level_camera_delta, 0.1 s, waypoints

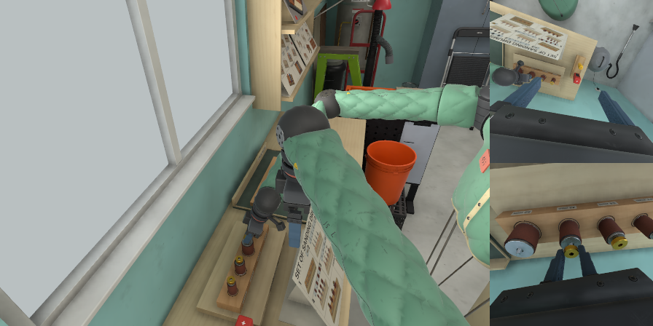R -48 903 768, -37 93 7, -17 0 -98, 27. L 80 476 446, 0 100 0, -26 0 -97, 110. Base. Camera 1058, -4 59 81, 100 6 0

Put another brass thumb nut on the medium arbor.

R500505500500500500473 L500500500500500500500 B500500500
